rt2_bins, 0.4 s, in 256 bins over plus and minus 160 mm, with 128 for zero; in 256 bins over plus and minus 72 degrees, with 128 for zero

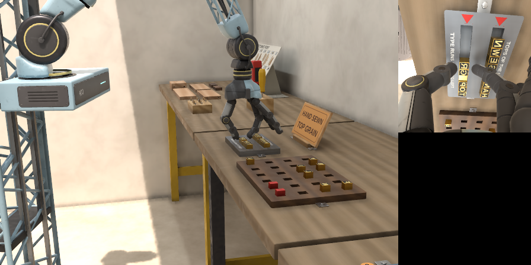R 617 200 36, 0 0 -100, 96 28 0, 26, tips 0 -26 176, 30 116 164, 0 23 178, -30 114 165. Camera 630 -1322 402, -10 97 -23, 99 9 -3

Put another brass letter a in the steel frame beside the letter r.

0 143 108 144 128 128 98 211 128 128 128 128 132 125 128 128 128 128 133 123
